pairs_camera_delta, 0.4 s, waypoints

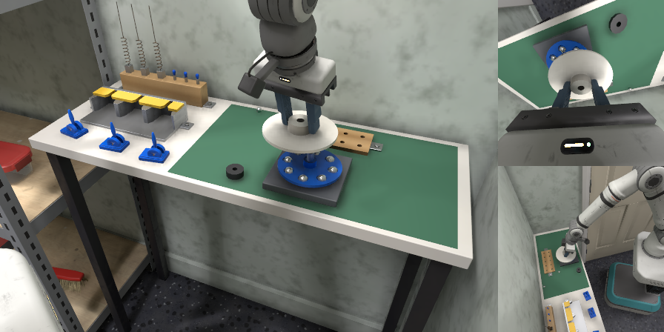R 84 -74 639, 19 60 78, -81 -34 47, 39. Camera 1192, -2 -80 -60

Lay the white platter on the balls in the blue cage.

position x=+20 y=+17 z=-10 rotation rx=-0.2 ry=+0.8 rz=+0.3 grip=-12
